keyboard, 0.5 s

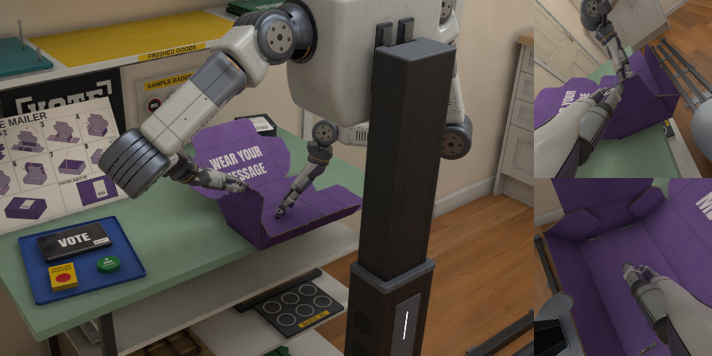R 128 902 1494, 32 84 -44, -87 44 21, 30, tips 55 104 74, 27 143 97, 5 154 102, -18 144 98, -40 122 86. L -124 819 1375, 8 99 7, -68 11 -72, 28, tips 55 -104 74, 27 -143 97, 4 -152 105, -17 -145 98, -40 -121 88. Base. Camera 1766, 0 47 88, 100 0 0

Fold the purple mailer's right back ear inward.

R> x15 middle 0 -1 0 L> d2 r34 s8 k7 q8 j6 middle 0 0 1 little 1 1 1
